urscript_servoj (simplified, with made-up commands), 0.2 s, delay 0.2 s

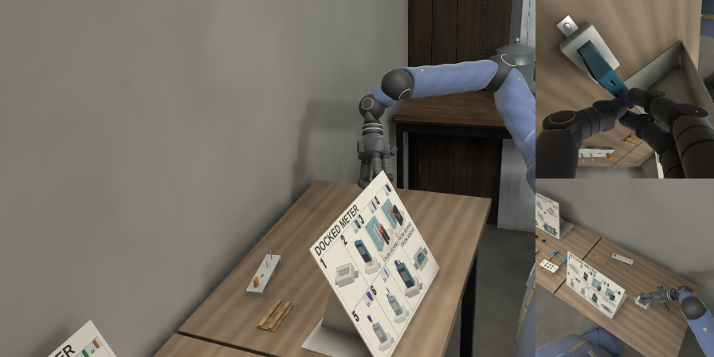R joints 142 56 -115 119 -54 55 35, 578 -168 136, -15 58 -80, -72 50 49, 0, tips 0 -8 175, 15 12 178, -15 3 175. Torso joints 356. Base. Camera 168 1326 894, 40 -82 -40, -91 -40 -10
servoj([2.4723, 0.9809, -2.0110, 2.0724, -0.9414, 0.9545, 0.6109])
rq_move(255)
set_thumb([0.000, -0.008, 0.175])
set_index([0.015, 0.012, 0.178])
set_middle([-0.015, 0.003, 0.175])
set_torso([0.356])
set_base([0.000, 0.000, 0.0000])

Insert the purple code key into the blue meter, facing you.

servoj([2.4688, 0.9816, -2.0119, 2.0772, -0.9391, 0.9494, 0.6130])
rq_move(253)
set_thumb([0.000, -0.013, 0.175])
set_index([0.015, 0.016, 0.178])
set_middle([-0.015, 0.008, 0.175])
set_base([0.000, 0.000, 0.0003])
